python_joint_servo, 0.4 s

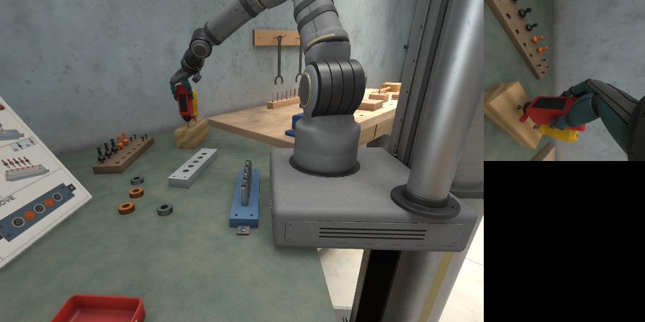R joints -100 -27 -131 101 -64 19 7, 474 -359 1045, -2 -51 -86, 99 -12 5, 40, tips 10 17 107, 21 69 108, 1 70 112. Torso joints 580. Base. Camera 189 510 1167, 10 -91 -39, -100 -9 -4
arm.servo_j([-1.746, -0.475, -2.291, 1.760, -1.109, 0.325, 0.130])
arm.gripper.move(0.040)
arm.move_thumb(0.010, 0.017, 0.107)
arm.move_index(0.021, 0.069, 0.108)
arm.move_middle(0.001, 0.070, 0.112)
torso.move(0.580)
base.move(0.000, 0.000, 0.000)

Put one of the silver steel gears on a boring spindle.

arm.servo_j([-1.744, -0.473, -2.289, 1.761, -1.107, 0.326, 0.128])
arm.gripper.move(0.062)
arm.move_thumb(0.012, 0.003, 0.104)
arm.move_index(0.020, 0.085, 0.106)
arm.move_middle(0.004, 0.078, 0.106)
